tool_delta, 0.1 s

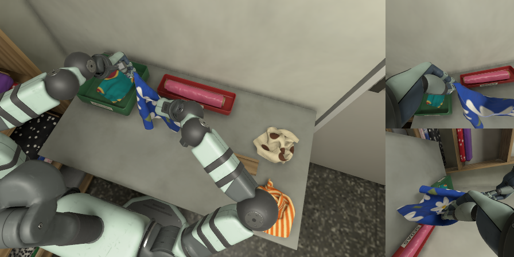R -83 683 372, 13 89 44, -95 0 30, 0, tips 11 34 106, 18 41 105, 1 42 107, -10 38 102. L -197 596 466, 45 90 2, 9 -3 -100, 0, tips 9 -36 104, 17 -41 105, 3 -42 106, -11 -39 102. Base. Camera 957, -1 91 41, 100 1 0

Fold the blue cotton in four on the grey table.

R492488491497501493500t503524491i498489495m502491496r500500500 L488505503501490513500t506481492i499513495m501506497r500500500 B500500500
